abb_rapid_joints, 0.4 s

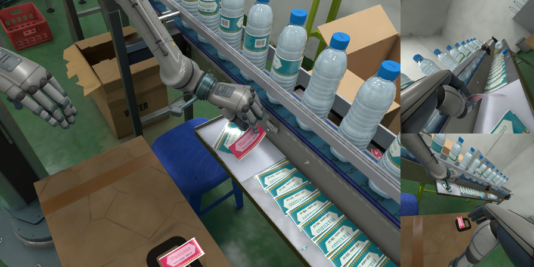R joints 141 33 61 113 82 64 -141, 500 0 349, 0 0 -100, 93 36 0, 93, tips 15 -10 122, 21 103 119, 4 105 123, -13 105 119, -28 101 98. L joints 116 23 17 71 2 33 -53, 794 312 204, 56 21 -80, -82 -2 -58, 0, tips 20 -40 122, 21 -55 120, 6 -36 87, -8 -31 78, -19 -32 71. Torso joints 730. Camera 985 -183 765, -38 54 -75, 82 58 0
T_ROB_R: MoveAbsJ [140.7,33.0,60.9,112.6,81.6,63.5,-141.2], vmax, fine, tool0;
T_ROB_R: g_MoveTo 93.1;
T_ROB_R: Set_thumb [14.8,-9.7,122.0];
T_ROB_R: Set_index [21.3,103.4,119.1];
T_ROB_R: Set_middle [3.9,105.1,122.9];
T_ROB_R: Set_ring [-12.6,105.4,119.5];
T_ROB_R: Set_little [-28.4,101.5,98.4];
T_ROB_L: MoveAbsJ [116.3,23.2,17.2,71.4,2.5,33.3,-52.9], vmax, fine, tool0;
T_ROB_L: g_MoveTo 0.0;
T_ROB_L: Set_thumb [20.3,-40.4,122.1];
T_ROB_L: Set_index [21.1,-54.8,120.0];
T_ROB_L: Set_middle [6.2,-36.2,86.5];
T_ROB_L: Set_ring [-8.4,-31.2,77.9];
T_ROB_L: Set_little [-18.6,-32.0,70.6];
Set_torso [730.2];

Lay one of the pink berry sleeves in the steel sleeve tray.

T_ROB_L: MoveAbsJ [110.9,23.1,18.4,67.8,-1.6,34.8,-50.3], vmax, fine, tool0;
T_ROB_L: g_MoveTo 0.5;
T_ROB_L: Set_thumb [20.5,-42.4,121.3];
T_ROB_L: Set_index [20.8,-51.4,118.9];
T_ROB_L: Set_middle [6.1,-36.2,86.5];
T_ROB_L: Set_ring [-8.5,-31.5,77.2];
T_ROB_L: Set_little [-18.2,-32.5,71.4];
